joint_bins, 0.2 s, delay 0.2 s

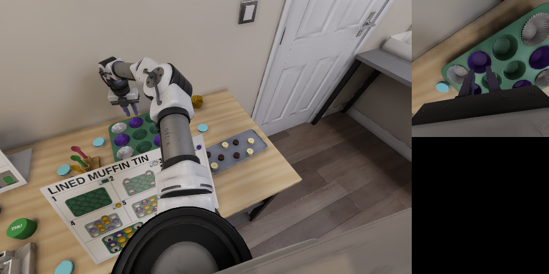R joints 10 101 -122 53 -61 73 -137, 899 146 99, 0 0 -100, -13 -99 0, 25. Torso joints 684. Base. Head -16 52. Camera 242 -19 669, 59 -17 -79, -28 -96 0

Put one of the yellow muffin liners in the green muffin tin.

128 128 128 128 128 128 128 59 128 131 108 130 128 128
